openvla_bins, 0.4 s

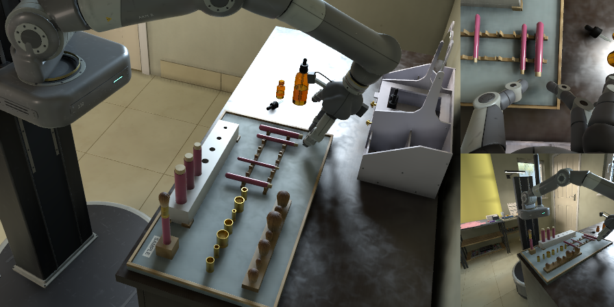R 212 -54 1347, -43 60 68, 34 -59 73, 36, tips 0 -31 176, 30 125 157, 0 29 178, -30 125 157. Base. Camera 865, 3 -77 -64

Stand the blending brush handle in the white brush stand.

130 130 130 129 126 129 61 128 128 128 128 128 128 128 128 128 128 128 128 128 128 128
